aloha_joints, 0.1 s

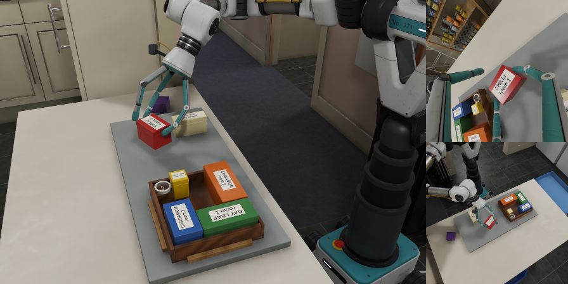R joints 72 69 -60 109 -113 64 27, 650 -276 130, 64 14 -76, -74 -17 -65, 81, tips 0 -43 199, 42 23 200, -43 24 200. Torso joints 292. Base. Camera 920 570 645, -40 -73 -55, -88 48 -1
[1.258, 1.208, -1.050, 1.909, -1.973, 1.114, 0.475, 0.46, 0.000, -0.043, 0.199, 0.042, 0.023, 0.200, -0.043, 0.024, 0.200, 0.292, 0.000, 0.000, 0.000]

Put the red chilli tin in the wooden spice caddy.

[1.252, 1.182, -1.042, 1.852, -1.832, 1.051, 0.224, 0.38, 0.000, -0.043, 0.199, 0.021, 0.018, 0.197, -0.023, 0.019, 0.197, 0.292, 0.000, 0.000, 0.000]
